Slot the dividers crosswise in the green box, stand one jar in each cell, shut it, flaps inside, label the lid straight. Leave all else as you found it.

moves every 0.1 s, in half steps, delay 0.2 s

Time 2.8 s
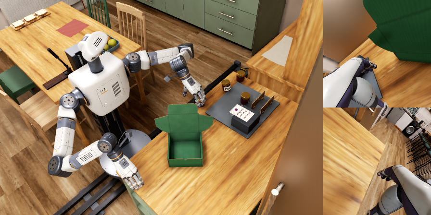C548 R436791402500600500569500427096t515488623i521606624m504606625r487607622l472604602e346782416 L513779507500600500431500573096t515512623i521394624m504394625r487393622l472396602e510765600

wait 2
Li501500500r500511501l500502501
Li502500500m501500500r500542494l502524507
Lm502500500r502564467l506554496
Li502500500r503552448l507562468
Lr502525456l504538454
Ll502512462
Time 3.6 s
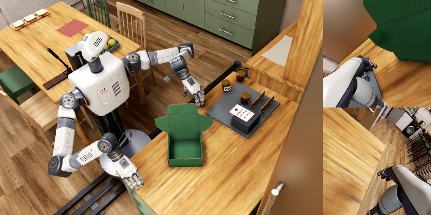C548 R436791402500600500569500427096t515488623i521606624m504606625r487607622l472604602e346782416 L513779507500600500431500573096t515512623i523395624m505394625r488436614l474422609e510765600

Lr500500495l500500484
Lr500499495l501500495
R500494500 L500496500
R500482500e500482500 L500482500e500482500
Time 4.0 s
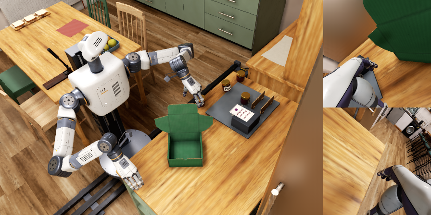C548 R436791402500600500569500427096t515488623i521606624m504606625r487607622l472604602e346782416 L513779507500600500431500573096t515512623i524395624m506394625r490461571l479461562e510765600

R500466500e500464500 L500464500l500500499e500464500
R500450500e500452500 L500450500e499452498
R498442501e504448499 L498442501e501450496
R500446500e502450499 L500446500e501452498
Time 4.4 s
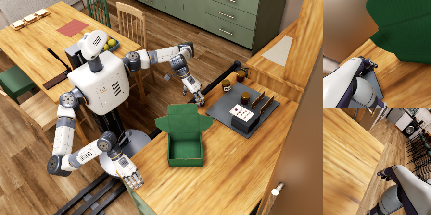C548 R436787402500600500569500427096t515488623i521606624m504606625r487607622l472604602e347779416 L513775507500600500431500573096t515512623i524395624m506394625r490460567l479461560e510762599

R500454500e500452500 L500452500e500454500
R500456500e500454500 L500456500e500454500
R500458500e500456500 L500458500e501454502
R500470500e496464501 L500470500e499460504
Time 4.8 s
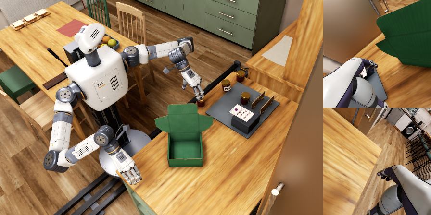C548 R436776402500600500569500427096t515488623i521606624m504606625r487607622l472604602e347769416 L513764507500600500431500573096t515512623i524395624m506394625r490460566l479461560e511752599

R500486500e496478501 Le497476505
R500498500
hold
hold
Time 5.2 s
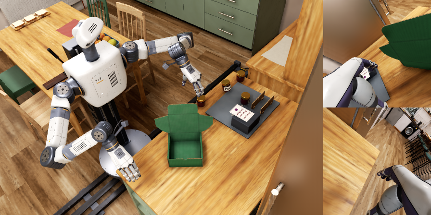C548 R436770402500600500569500427096t515488623i521606624m504606625r487607622l472604602e346762416 L513758507500600500431500573096t515512623i524395624m506394625r490460566l479461560e510744600

hold
hold
R501498502
R506498505503500497500
R510500512508500493500
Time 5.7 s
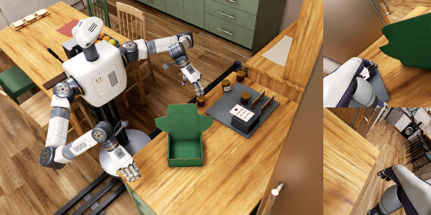C548 R436770402500600500569500427096t515488623i521606624m504606625r487607622l472604602e346762416 L513758507500600500431500573096t515512623i524395624m506394625r490460566l479461560e510744600

R516500520516502489500e500498500
R524498531521504486500e498494499
R529492542527504480500e498492499
R534490553537506477500e498496499
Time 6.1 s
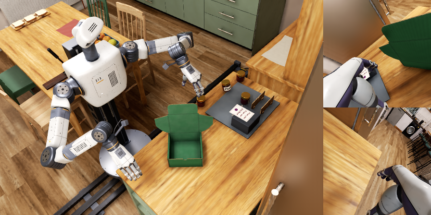C548 R438770405504600506569501427096t515488623i521606624m504606625r487607622l472604602e347762416 L513758507500600500431500573096t515512623i524395624m506394625r490460566l479461560e510744600

R536486560545508474500e498496499
R538478566553510474500e499492498
R538470574561512474500e495492497
R538458581569514474500e495490497
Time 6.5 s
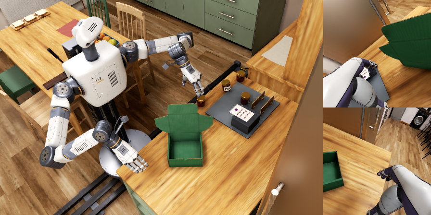C548 R445768416520594529566509425096t515488623i521606624m504606625r487607622l472604602e346761416 L513758507500600500431500573096t515512623i524395624m506394625r490460566l479461560e510744600

R535448584581516477500e493492498
R532436582590520480500e498492499
R527426578598522486500e493492498 L500500500
R523412570606522492500e495490497
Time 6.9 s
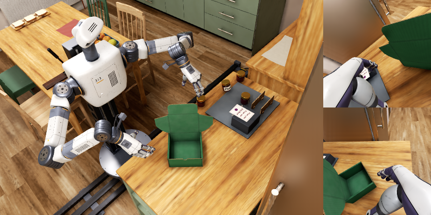C548 R454759433539566564563532429096t515488623i521606624m504606625r487607622l472604602e346759415 L513758507500600500431500573096t515512623i524395624m506394625r490460566l479461560e510744600

R517402558616520497500e493490498
R515398544622520504500e496494499
R512398526625518514500e493490498
R511400509631514520500e495488497
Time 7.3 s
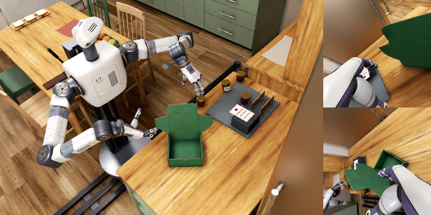C548 R459739449554505584557572459096t515488623i521606624m504606625r487607622l472604602e345757415 L513758507500600500431500573096t515512623i524395624m506394625r490460566l479461560e510744600

R510406491634512525500e498490499
R511416474636508531500e496492499
R512428461637504535500e491490498
R513444450638500537500e491494498
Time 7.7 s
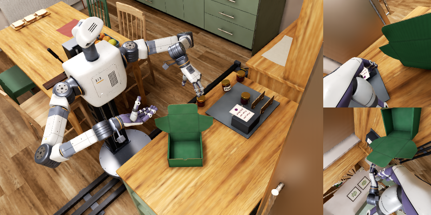C548 R463714449568443546542582539096t515488623i521606624m504606625r487607622l472604602e344754414 L513758507500600500431500573096t515512623i524395624m506394625r490460566l479461560e510744600

R513460444636496539500e491494498
R514476442636494539500e496494499
R514490442634492538500e496492499
R513504446629490535500e496494499
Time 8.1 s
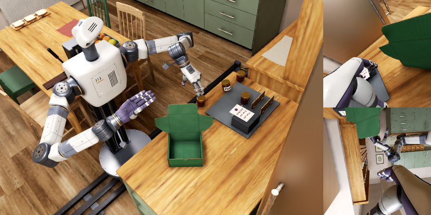C548 R465704439582444495528533590096t515488623i521606624m504606625r487607622l472604602e343752414 L513758507500600500431500573096t515512623i524395624m506394625r490460566l479461560e510744600

R513514450624490533500
R512522455622492531500
R510528464613492530500
R508532471606492527500
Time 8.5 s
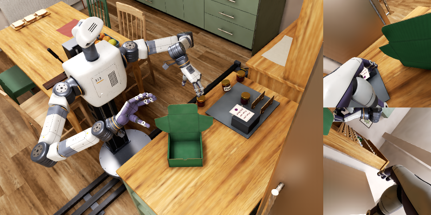C548 R469706426593488467524452585096t515488623i521606624m504606625r487607622l472604602e342751414 L513758507500600500431500573096t515512623i524395624m506394625r490460566l479461560e510744600

R507534475597494524500
R505534482588496522500
R504532486579498521500e496494499
R502530491572500517500e494494500
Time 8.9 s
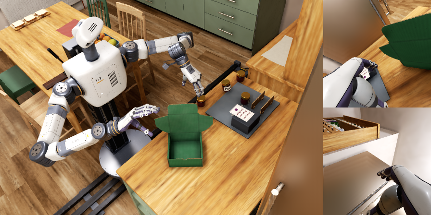C548 R471714420593529479535412532096t515488623i521606624m504606625r487607622l472604602e341749414 L513758507500600500431500573096t515512623i524395624m506394625r490460566l479461560e510744600

R500526494560500514500e494496500
R499522496550500513500
R499518496539500512500
R499512496528502509500
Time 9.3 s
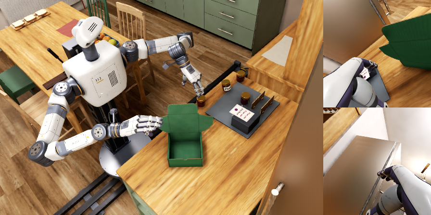C548 R471721419589546500546412486096t515488623i521606624m504606625r487607622l472604602e340748414 L513758507500600500431500573096t515512623i524395624m506394625r490460566l479461560e510744600

R499508498516502504500
hold
hold
hold
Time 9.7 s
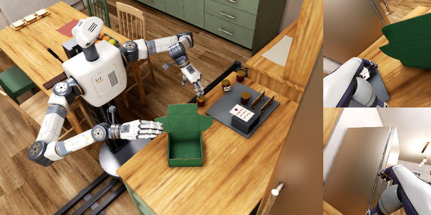C548 R471724419586551510551420468096t515488623i521606624m504606625r487607622l472604602e340748414 L513758507500600500431500573096t515512623i524395624m506394625r490460566l479461560e510744600

R465508479501504510500 L500454500t500491501i500512501m500509500
R428514459502510520500 L503410495t500488501i500515501m500512500
R402516443501514525500 L510386476t500487501i500513500m500512500
R400518444501512525500 L517398458t500488500i500511500m500512500
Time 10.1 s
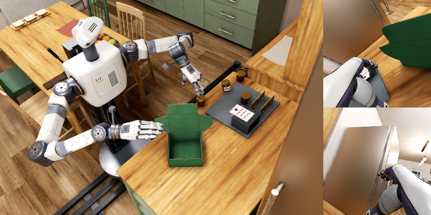C548 R469725418585552509552421467096t515488623i521606624m504606625r487607622l472604602e338747414 L513756507500600500431500572096t515510624i524398625m506396625r490460566l479461560e511744599

R407520444502512527500 L531416435t500487500i500512500m500512500
R411520445502512527500 L541434417500496500500t500487500i500512500m500512500e506458400
R412520447502512527500 L536456402500486500500t500488500i500512500m500512500e498446409
R407518446502512527500e439486528 L523472393499478498500t500489500i500505500m500512500e491446405
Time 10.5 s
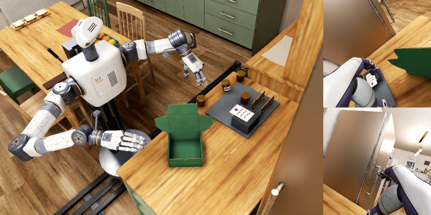C548 R449729406575566502561432461096t515488623i521606624m504606625r487607622l472604602e319738417 L517734500500600500431500573065t515494624i524416626m506412625r490460566l479461560e514736583

R407520446502512527500 L509492389499470498500t500492500i500505500m500505500e484462396
R414514448500512523500 L499508388499464498500t500498500i500503500m500505500e479474392
R447514468501508516500 L491526392499460498500t500498500
R480504487 L481536399499458498500t500496499i500503499m500504499r500500499
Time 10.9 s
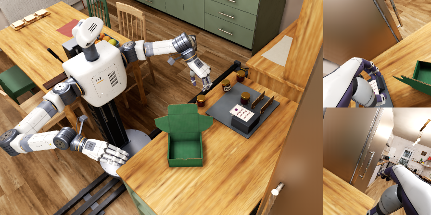C548 R430733395562579497569444455096t515488623i521606624m504606625r487607622l472604602e307735423 L522728479500600500422499563039t515480624i524426625m506426625r490460566l479461560e512726562

L466548412499460498500t500498500i500501500m500501500e466494412
L452562422499464498500t500495499i500503499m500503499l500500499e466492425
L438568439498470499500t500501500i500499500m501500500l501500500e470482446
L430576454498474501500e473480458
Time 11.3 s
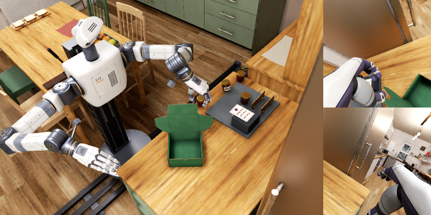C548 R423735391556583495572449452096t515488623i521606624m504606625r487607622l472604602e303734425 L517736457500600501407500535033t515477624i524429625m506429625r490460566l479461560e504723538

L423580466500478500500i500498501l500500501e475480466
L420582477500482500500e476480467
R500502500 L419582486500484500500e476486469
L418582489500486500500e475498466
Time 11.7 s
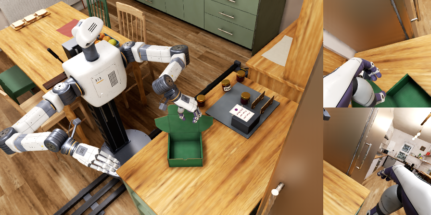C548 R423735391556583495571449452096t515488623i521606624m504606625r487607622l472604602e303735425 L505750448500600500402500520033t515477624i524429625m507429625r490460566l479461559e500720532

L418582489501486502500e474514460
L422584489501488502500e471518456
L433590492501490502500e474522462
L448598494500492500500e480534468
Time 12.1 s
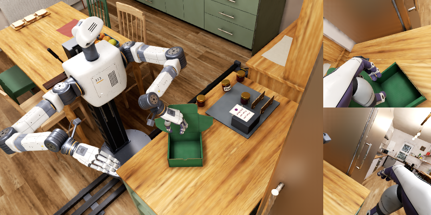C548 R423735391556583495572449452096t515488623i521606624m504606625r487607622l472604602e303735425 L486768445500600500400500509034t515478624i524429626m507429625r490460566l478461560e494721522

L470610496e489550476
L489606497e496554487
L498570501
hold
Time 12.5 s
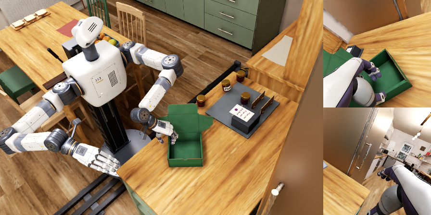C548 R423735391556583495571449452096t515488623i521606624m504606625r487607622l472604602e303735425 L477786444500600500400500504034t515478624i524429626m507429625r490460566l478461560e491727518

L500500500
hold
hold
hold
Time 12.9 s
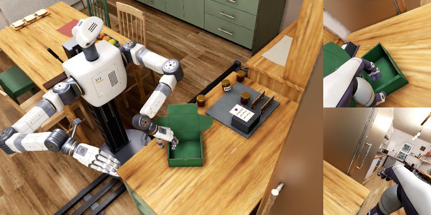C548 R423735391556583495572449452096t515488623i521606624m504606625r487607622l472604602e303735425 L477795444500600500400500504034t515478624i524429626m507429625r490460566l478461560e491732517

hold
R500500500
hold
hold
L500520500
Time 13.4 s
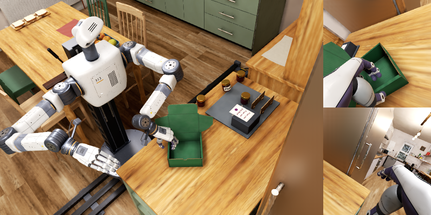C548 R423735391556583495571449452096t515488623i521606624m504606625r487607622l472604602e303735425 L477795444500600500400500504034t515478624i524429626m507429625r490460566l478461560e491732517

L500540500
L500552500
L500548500
L500530500
hold
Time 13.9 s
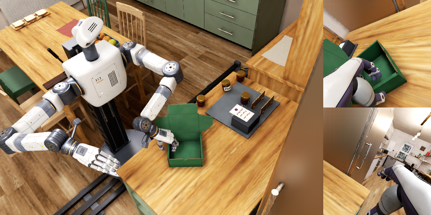C548 R423735391556583495571449452096t515488623i521606624m504606625r487607622l472604602e303735425 L477801444500600500400500504034t515478624i524429626m507429625r490460566l478461560e490735516

hold
hold
Lt500496501i500506500m500504501
hold
Lt500495500i500506500m500505500
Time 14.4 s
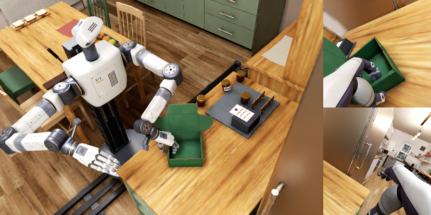C548 R423735391556583495571449452096t515488623i521606624m504606625r487607622l472604602e303735425 L477805444500600500400500504034t515478624i524429626m507429625r490460566l478461560e490738516

Lt500494500i500506500m500506500
Lt500494500i500506500m500506500
Li500506500m500506500
Lt500495500i500507500m500506500
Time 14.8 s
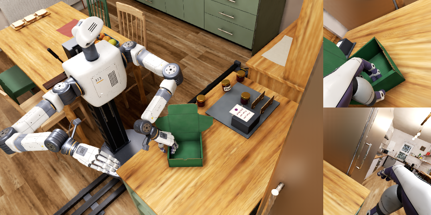C548 R423735391556583495571449452096t515488623i521606624m504606625r487607622l472604602e303735425 L477805444500600500400500504022t515473625i524436626m507435625r490460566l478461560e490738516

Lt500494500i500507500m500506500
Li500507500m500506500
Lt500499499i500503499m500506499
Lt500495498i499504498m499502498
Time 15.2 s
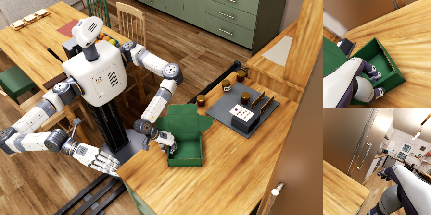C548 R423735391556583495571449452096t515488623i521606624m504606625r487607622l472604602e303735425 L477805444500600500400500504009t515466625i524443626m507442626r490460566l478461560e490738516

Lt501488496i498506497m499504497r500500499l501500498
Lt502482494i498507497m499505497r500500497
Li498508497l501499497
L501500510500508500500m500506497r500500497
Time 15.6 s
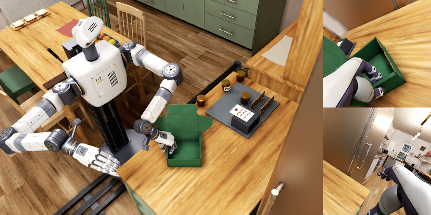C548 R423735391556583495571449452096t515488623i521606624m504606625r487607622l472604602e303735425 L477805444500600500400500504006t515466625i524445626m506445625r490460565l478461560e490738516

L503498526500522500500r500500497l501500497
R502500499 L507498540500534500500l501500498e541480548
L509498545498540501500r500500497l500500498e543480554
L509498545500540500500r500499497l500500498e542480559
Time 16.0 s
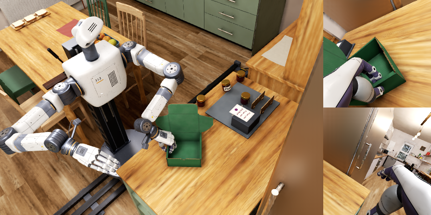C548 R423735390556583495571449452096t515488623i521606624m504606625r487607622l472604602e303735425 L477805446500600500401500510005t515465624i524445626m507445625r490460562l479460556e493737518

L511498545500540500500
L512500542501538502500t501485495r500499498l500499498
L515502544501538502500
L517500543500538500500
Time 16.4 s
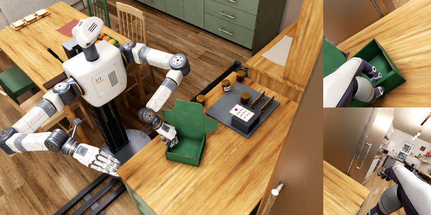C548 R423735390556583495571449452096t515488623i521606624m504606625r487607622l472604602e304735425 L479805455501600500407501537005t516465624i524445626m507445625r490460559l479461554e501733530

L519498542500540500500i498509497r500499499l500499499
L521500542500540500500e526486574
L522500541500540500500
L522500541500538500500r499499499l500499499
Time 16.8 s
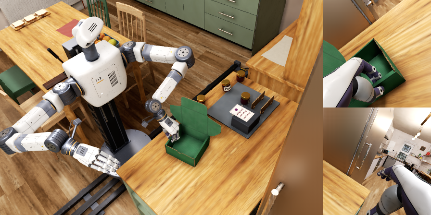C548 R423735390556583495571449452096t515488623i521606624m504606625r487607622l472604602e304735425 L482805464500600500421500561005t516465624i524445626m507445625r490459557l478459552e508732545

L524500541500538500500
L528500538500538500500
L531500535500538500500
L531500535501538502500
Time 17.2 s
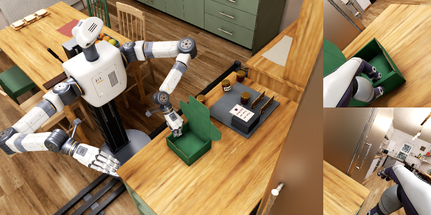C548 R423735390556583495571449452096t515488623i521606624m504606625r487607622l472604602e304735425 L487805472500600500440500580005t515465624i524445626m507445625r490458556l478458551e513730561

L531500535501540502500e501486566
L532500532500540500500
L534498530500540500500
L536500529502538499500
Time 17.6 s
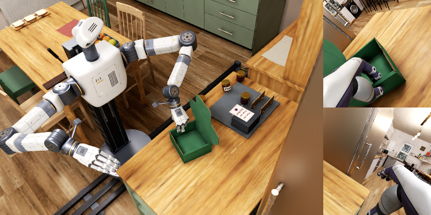C548 R423735390556583495571449452096t515488623i521606624m504606625r487607622l472604602e304735425 L493805480500600500464500593005t515465624i524445626m507445625r490458556l478458551e514729576

L537500527500538500500
L538500524500540500500e496504537
L538500522500540500500e497514532
L539500520499540498500
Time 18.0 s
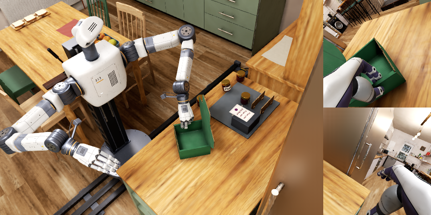C548 R423735390556583495571449452096t515488623i521606624m504606625r487607622l472604602e303734425 L500805486500600500491500600005t515465624i524445626m507445625r490458556l478458551e513726585

L539500518499540498500
L538500516500540500500
L538500516500540500500
L537500514500540500500
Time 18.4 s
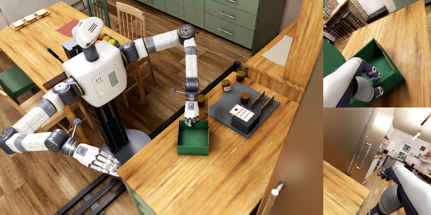C548 R423735390556583495571449452096t515488623i521606624m504606625r487607622l472604602e304735425 L508805490500600500517500598005t515465624i524445626m507445625r490458556l478458551e512730590

L537500512500540500500t500484495m499505498r500499500
L538500508500540500500
L537500506500540500500e505508467
L537500504501540498500
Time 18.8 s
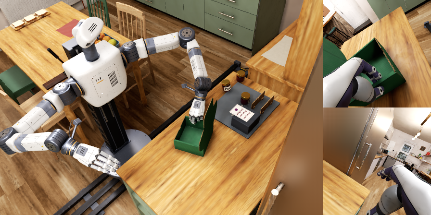C548 R423735390556583495571449452096t515488623i521606624m504606625r487607622l472604602e304735425 L516805493500600500543500590005t515465624i524445626m507445625r490457556l478458551e513735590

L536500502501540498500
L534500501500538500500
L529500500500534500500
L525502499500530500500
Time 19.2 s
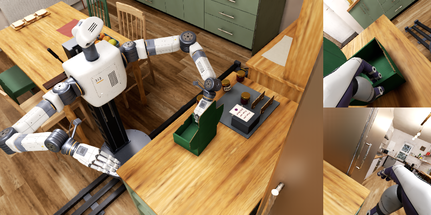C548 R423735390556583495571449452096t515488623i521606624m504606625r487607622l472604602e304735425 L523805494500600500566500575005t515465624i524445626m506445625r490457556l478458551e514737583

L522502498500526500500
L520502498500524500500
L520500498500524500500
L516500497502520499500
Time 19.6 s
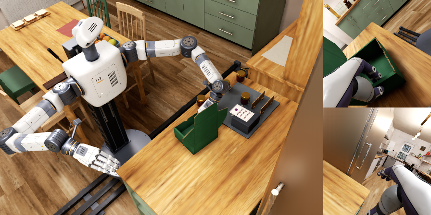C548 R423735390556583495572449452096t515488623i521606624m504606625r487607622l472604602e304735425 L528805493499600500581501559005t515465624i524445626m506445625r490457556l478458551e514740574

hold
hold
L500500500499500498500
hold
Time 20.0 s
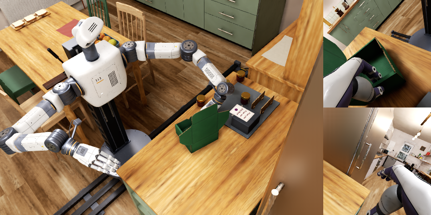C548 R423735390556583495572449452096t515488623i521606624m504606625r487607622l472604602e304735425 L532805493499600500588500548005t515465624i524445626m506445625r490457556l478458551e514741568

L500500500
Lt501488496i498507497m500504498
Lt500496499i499502499m500501499
Lt500501500i500499500m500499500
Lt500503500i500497500m500497500
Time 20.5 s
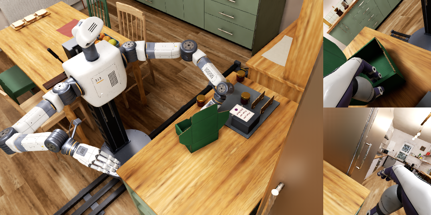C548 R423735390556583495571449452096t515488623i521606624m504606625r487607622l472604602e304735425 L532805493500600500588500548006t515465624i524445626m507444625r490457556l478458551e514741568

Lt500505500i500495500m500495500
Lt500511500i501489499m500489500r500502503l501502503
Lt500507500i500489500r500501503l500501503
Lt500503500i500493500m500494500r500502506l500501504
Ll500501502
